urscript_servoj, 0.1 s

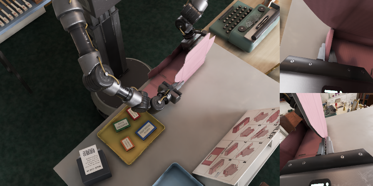R joints 61 24 -117 59 18 48 -115, 551 -48 45, -3 97 -24, 100 3 -1, 2. L joints 74 21 -112 109 -65 -53 -4, 499 153 32, 50 1 -86, 3 -100 0, 9. Torso joints 864. Camera 969 -687 1270, -38 32 -87, 72 69 -6
servoj([1.0560, 0.4157, -2.0350, 1.0352, 0.3196, 0.8303, -1.9999]) # right
rq_move(249) # right
servoj([1.2844, 0.3717, -1.9551, 1.8951, -1.1401, -0.9311, -0.0759]) # left
rq_move(234) # left
set_torso([0.864])

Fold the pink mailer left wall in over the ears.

servoj([1.0565, 0.4129, -2.0371, 1.0267, 0.3181, 0.8373, -2.0020]) # right
rq_move(255) # right
servoj([1.2725, 0.3705, -1.9584, 1.8758, -1.1178, -0.9334, -0.0986]) # left
rq_move(236) # left
